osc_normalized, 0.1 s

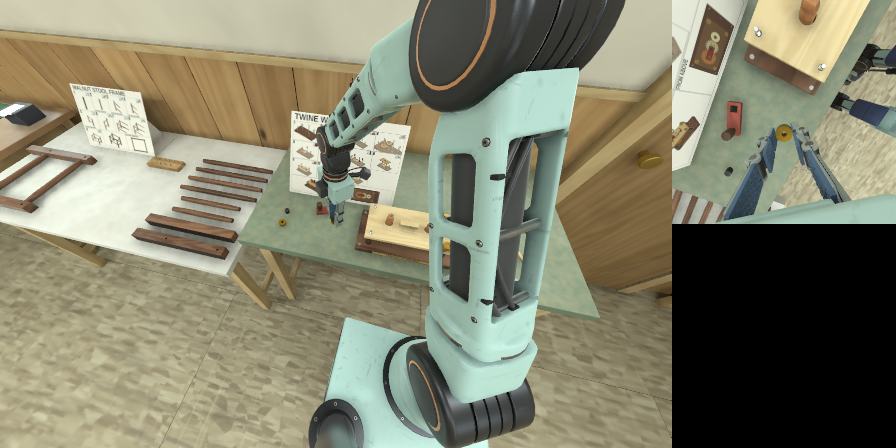R 397 272 119, -1 0 -100, -72 -70 0, 27. Base. Camera -10 154 692, 55 16 -82, 27 -96 0

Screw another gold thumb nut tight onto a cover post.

[0.000, -0.113, 0.035, 0.005, 0.004, 0.326, 1.00, 0.000, 0.000, 0.000]
